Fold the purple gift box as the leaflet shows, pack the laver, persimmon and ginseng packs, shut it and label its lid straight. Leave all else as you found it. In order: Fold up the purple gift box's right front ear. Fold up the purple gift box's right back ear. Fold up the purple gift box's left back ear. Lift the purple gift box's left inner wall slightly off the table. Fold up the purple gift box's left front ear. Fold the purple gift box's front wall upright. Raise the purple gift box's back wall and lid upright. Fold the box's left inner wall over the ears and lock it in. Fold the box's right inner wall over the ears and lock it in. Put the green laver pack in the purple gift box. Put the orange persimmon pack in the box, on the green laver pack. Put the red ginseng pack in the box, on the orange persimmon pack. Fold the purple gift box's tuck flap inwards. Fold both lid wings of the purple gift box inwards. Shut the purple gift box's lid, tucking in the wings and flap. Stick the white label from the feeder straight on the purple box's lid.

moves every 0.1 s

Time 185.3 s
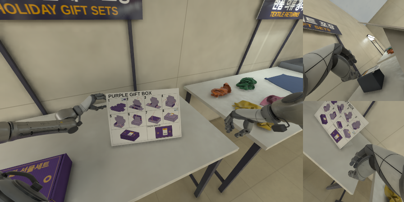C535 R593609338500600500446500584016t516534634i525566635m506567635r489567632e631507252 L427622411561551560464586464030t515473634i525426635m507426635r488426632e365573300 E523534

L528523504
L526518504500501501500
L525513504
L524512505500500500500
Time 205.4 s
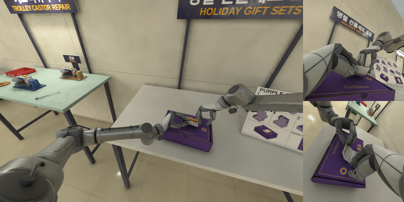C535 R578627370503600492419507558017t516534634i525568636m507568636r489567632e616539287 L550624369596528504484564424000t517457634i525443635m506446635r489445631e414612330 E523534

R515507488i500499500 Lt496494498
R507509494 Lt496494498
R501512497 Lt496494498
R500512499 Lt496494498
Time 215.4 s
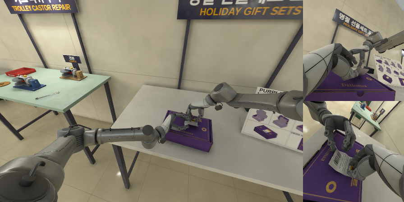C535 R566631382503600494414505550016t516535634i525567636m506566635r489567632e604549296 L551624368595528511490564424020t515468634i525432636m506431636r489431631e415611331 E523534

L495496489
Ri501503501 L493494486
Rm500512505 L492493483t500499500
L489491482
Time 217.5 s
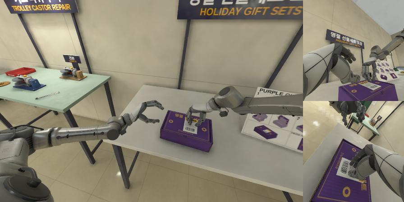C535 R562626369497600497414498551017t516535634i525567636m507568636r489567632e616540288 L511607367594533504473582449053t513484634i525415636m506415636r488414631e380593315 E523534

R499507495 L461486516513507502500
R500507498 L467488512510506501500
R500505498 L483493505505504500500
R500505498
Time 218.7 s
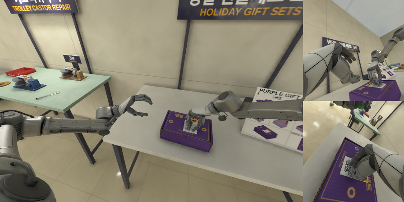C535 R561631368495600497414498551016t516535634i525567636m506566635r489567632e616544289 L496602373594535501467588466053t513484634i525415636m506414636r488414631e377578317 E523534

R500508498502500498500t500499500
R500508497504500496500
R500508497504500496500 L500499499
R500507498503500496500m501501501
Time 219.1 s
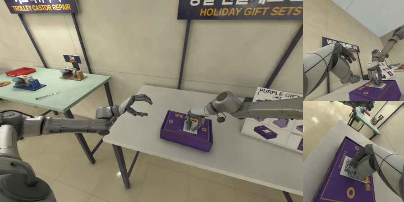C535 R561631368501600502414500551017t516534634i525566635m506566635r489567632e616541288 L496602373594535501467588466053t513484634i525415636m506414636r488414631e377578317 E523534

R501507498502500497500
Ri500501500
Rt500501500m500501500
hold
R502506498t500499500i500504500m500503500r500503500
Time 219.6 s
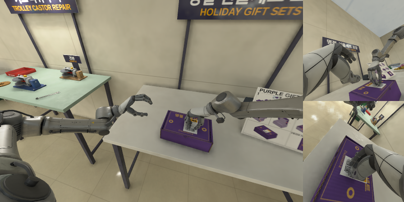C535 R561631368502600503414501551017t516534634i525567635m507567635r489567632e616540288 L496602373594535501467588466053t513484634i525415636m506414636r488414631e377578317 E523534

R501497499t499495500i500508500m500507500r500506500
R501488500500499500500t498490500i499512500m500512500r500509500
R499486502499493501500t498490500i500510500m500509500
R497491503498487502500t499495500i500503500m500503500
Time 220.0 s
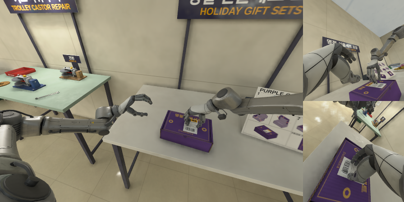C535 R560628368502600502410501544038t514524634i525578635m507578635r489576632e615538288 L496602373594535501467588466053t513484634i525415636m506414636r488414631e376578316 E523534

R497498504498486502500t500499500m500499500
R497501505498489502500t500501500
R498504503499493501500i500499500
R500506500
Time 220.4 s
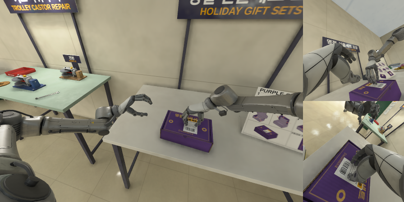C535 R559629370499600499405500531036t514525634i525577635m507577635r489577632e611544291 L496602373594535501467588466053t513484634i525415636m506414636r488414631e376578316 E523534

R501506498500500500500
R501505498
R501506498
R500506499
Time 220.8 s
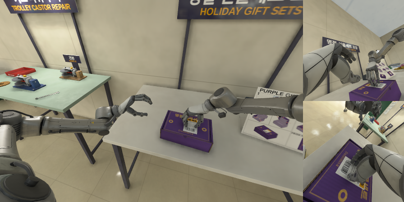C535 R559631370499600499405499532036t514525634i525577635m507577635r489577632e611546292 L496602373594535501467588466053t513484634i525415636m506414636r488414631e376578316 E523534

R500507499
R501510499t500501500i500501500
R501510499t500506499i500499500m500499500
Rt501511498i500496499m500498499
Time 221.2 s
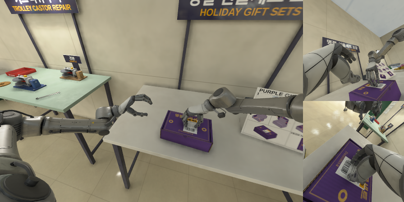C535 R559632371500600499405500532036t514524634i525576635m507576635r489577632e611547293 L496602373594535501467588466053t513484634i525415636m506414636r488414631e377578317 E523534

Rt501517497i499492499m500496500
Rt501517497m500496500
R499508499t501514497
R500499497t499503500i500500501m500500501
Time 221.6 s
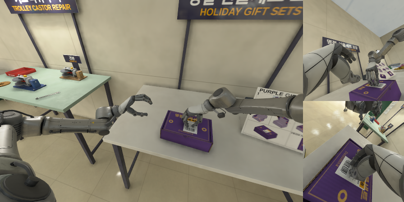C535 R559632371499600499405500532014t517540631i524568633m507571633r489577632e611547293 L496602373594535501467588466053t513484634i525415636m506414636r488414631e377578316 E523534

R501489495t498495501i501504501m500503501
R496487487t497486503i501509502m500506502
R493489479i501507501
R494495483i500504501m500502501
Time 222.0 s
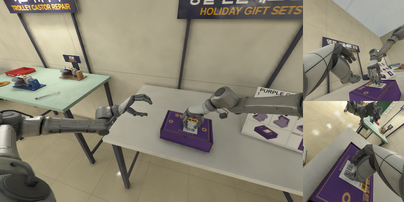C535 R557628365499600499405500532034t515527634i525577636m507577635r489577632e613542289 L496602372594535501467588466053t513484634i525415636m506414636r488414631e376578316 E523534

hold
hold
R499502496
R498504493
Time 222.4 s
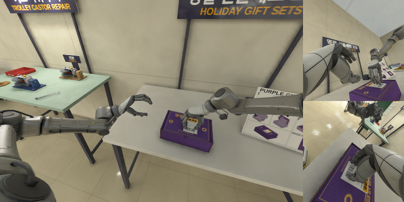C535 R556629364499600499405500532035t514525634i525577636m507576635r489577632e614541289 L496602373594535501467588466053t513484634i525415636m506414636r488414631e376578316 E523534

R499505493
R500506496
R500506499
R500506500
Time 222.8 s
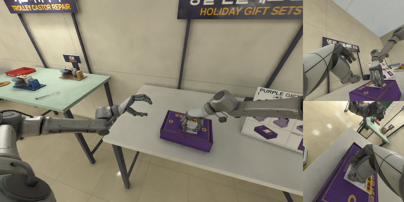C535 R556631363499600499405500532035t514525634i525577636m507576635r489577632e615543289 L496602373594535501467588466053t513484634i525415636m506414636r488414631e376578316 E523534

R500506499
R501508499
hold
Rm499501500
Ri500500499m499502500
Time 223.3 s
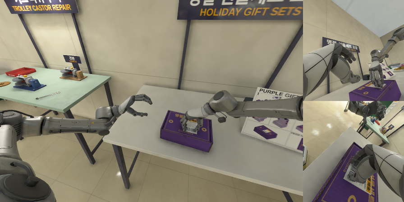C535 R556632364500600499405500532036t514525634i525577636m506576635r489577632e614544290 L496602373594535501467588466053t513484634i525415636m506414636r488414631e377578317 E523534

hold
R501507499m500502501
R502498500
R503489504
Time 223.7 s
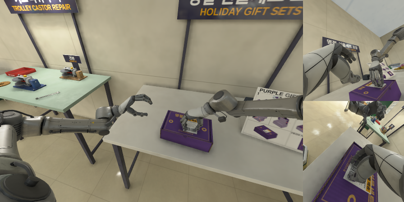C535 R556631364500600499405500532036t514525634i525577635m506577635r489577632e614543290 L496602373594535501467588466053t513484634i525415636m506414636r488414631e376578316 E523534

R506488515500502501500i500500501
R509492524500503501500m500499500
R511497528501503500500
R511498529501503500500
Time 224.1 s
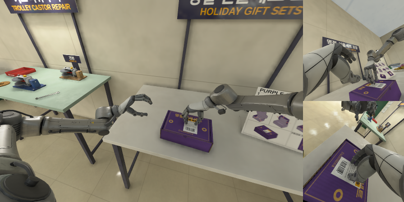C535 R560628373499600499406499535036t514525634i525577636m506577636r489577632e610545292 L496602373594535501467588466053t513484634i525415636m506414636r488414631e376578316 E523534

R511500526501503500500
R509501521500503500500
R505504512
R502506503
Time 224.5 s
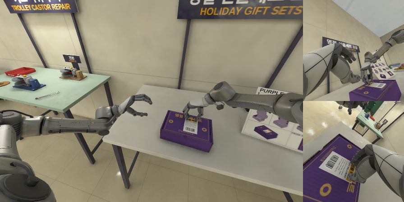C535 R563630382499600498408499538036t514525634i525577636m506577636r489577632e604552296 L496602372594535501467588466053t513484634i525415636m506414636r488414631e376578316 E523534

R501507498
R501506498
R500507498
R500510498
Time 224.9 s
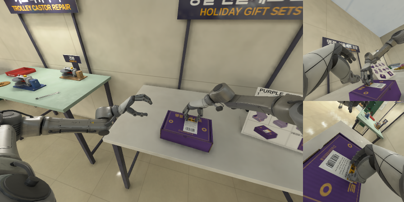C535 R563631383499600499408499538036t514525634i525577636m506576635r489577632e604553297 L496602373594535501467588466053t513484634i525415636m506414636r488414631e376578316 E523534

Rm501500500
R501511498500500500500
hold
hold
R502494498t500499501i500502500m500504501r500503500
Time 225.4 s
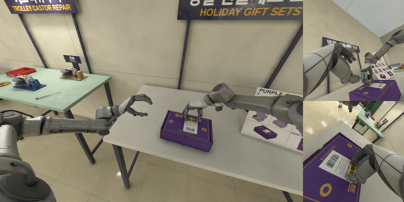C535 R563631384499600499408500539036t514524634i525576636m507576635r489577632e604554298 L496602373594535501467588466053t513484634i525415636m506414636r488414631e377578317 E523534

R503479496t499495500i500507499m500508500r500506500
R510469487501502500500t499491499i500509499m500510500r500509500
R518468474502504500500t498490499i500510500m500510500r500510500
R527472464502506500500t499491500i500508500m500508500r500509500
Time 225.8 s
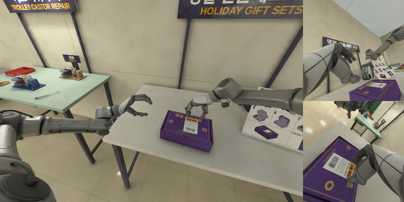C535 R566623379500600500409500540051t513518634i525584635m507585635r489584632e611542290 L496602372594535501467588466053t513484634i525415636m506414636r488414631e376578315 E523534

R532478460502507500500
R533481459502508500500
R533482459501508500500
R533481458501508500500
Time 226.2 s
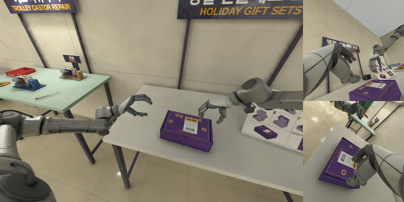C535 R580613361501600504414499551064t512511634i525591635m507591635r488592632e627530273 L496602373594535501467588466053t513484634i525415636m506414636r488414631e376578316 E523534

R534481458501508500500e524476456
R534481458501508499500e521477455
R531482461501507499500e518483457
R520488476501504500500e510491474
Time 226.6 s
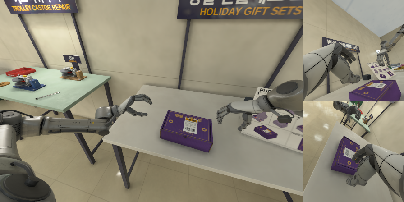C535 R594605344502600507421498561064t512511634i525591635m507591635r488592632e638520253 L496602373594535501467588466053t513484634i525415636m506414636r488414631e376578316 E523534

R508496491e503498492
Re499501503
hold
hold
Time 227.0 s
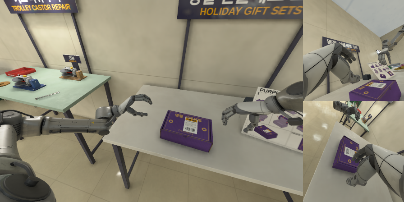C535 R596604342502600507421497562064t512511634i525591635m507591635r488592632e638519250 L496602373594535501467588466053t513484634i525415636m506414636r488414631e376578316 E523534

hold
R501499498
R502500498
L500499499
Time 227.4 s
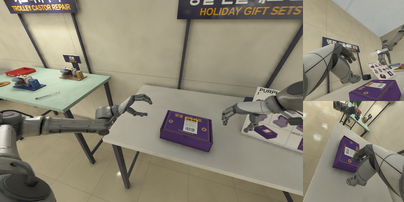C535 R596604342502600507421498562064t512511634i525591635m507591635r488592632e638519250 L496602373594535501467588466053t513484634i525415636m506414636r488414631e376578316 E523534

hold
hold
hold
hold
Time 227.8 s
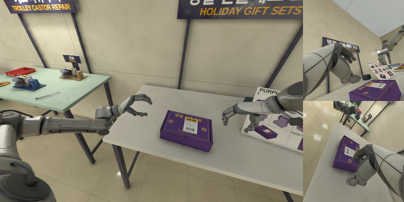C535 R596604342502600507421498562064t512511634i525591635m507591635r488592632e638519250 L496602373594535501467588466053t513484634i525415636m506414636r488414631e376578316 E523534

R500499499
hold
hold
hold
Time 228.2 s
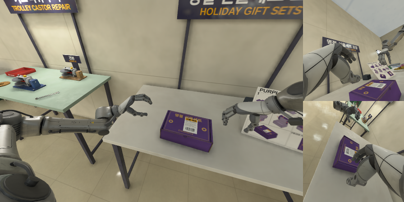C535 R596604342502600507421498562064t512511634i525591635m507591635r488592632e638519250 L496602373594535501467588466053t513484634i525415636m506414636r488414631e376578316 E523534

done
